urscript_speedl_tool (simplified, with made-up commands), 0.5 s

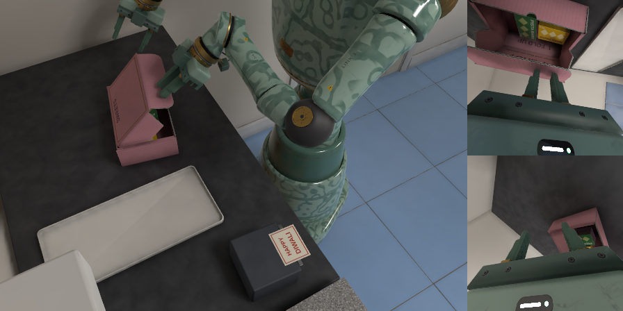R -283 717 911, -50 86 -14, 87 48 -11, 64. L -165 698 708, -74 64 -19, 27 2 -96, 22. Base. Camera 880, 0 81 59, 100 0 0

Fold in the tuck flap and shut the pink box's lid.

right: speedl(in_tool([-0.034, -0.056, 0.050, -0.06, 0.00, -1.43]), a=5)
right: rq_move(1)
left: speedl(in_tool([0.000, 0.000, 0.000, 0.00, 0.00, 0.00]), a=5)
left: rq_move(203)
set_base([0.000, 0.000, 0.000])
